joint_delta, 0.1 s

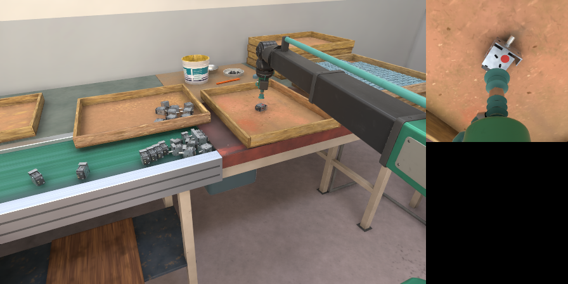R joints -36 92 241 246 0 -85 -162, 849 582 75, 9 7 -99, 31 -95 -4, 40. Torso joints 481. Camera -190 360 492, 79 34 -51, 38 -92 -2

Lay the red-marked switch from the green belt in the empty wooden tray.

R500517483483501560500500
